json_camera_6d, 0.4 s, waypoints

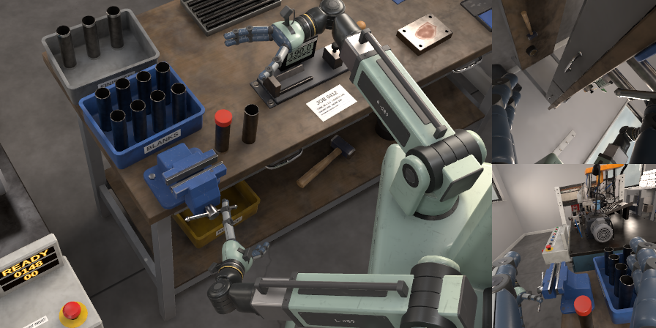R 3 -252 1702, -84 47 -28, -54 -65 53, 126, tips 0 -75 146, 12 74 147, -12 74 147. L 0 162 1843, 21 -57 80, -56 -74 -38, 126, tips 0 90 137, 12 -74 147, -12 -74 147. Camera 2477, 6 -55 -83
{"right": {"position": [0.003, -0.252, 1.702], "rotation": [-0.065, -0.594, -0.802, -0.541, -0.655, 0.528], "gripper": 0.126, "thumb": [0.000, -0.075, 0.146], "index": [0.012, 0.074, 0.147], "middle": [-0.012, 0.074, 0.147]}, "left": {"position": [0.000, 0.162, 1.843], "rotation": [-0.802, 0.366, 0.471, -0.560, -0.736, -0.381], "gripper": 0.126, "thumb": [0.000, 0.090, 0.137], "index": [0.012, -0.074, 0.147], "middle": [-0.012, -0.074, 0.147]}}

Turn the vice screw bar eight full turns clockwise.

{"right": {"position": [-0.001, -0.251, 1.702], "rotation": [-0.067, -0.593, -0.802, -0.541, -0.654, 0.529], "gripper": 0.126, "thumb": [0.000, -0.075, 0.146], "index": [0.012, 0.074, 0.147], "middle": [-0.012, 0.074, 0.147]}, "left": {"position": [-0.050, 0.210, 1.856], "rotation": [-0.785, 0.392, 0.480, -0.582, -0.732, -0.354], "gripper": 0.121, "thumb": [0.000, 0.065, 0.149], "index": [0.012, -0.074, 0.147], "middle": [-0.012, -0.074, 0.147]}}
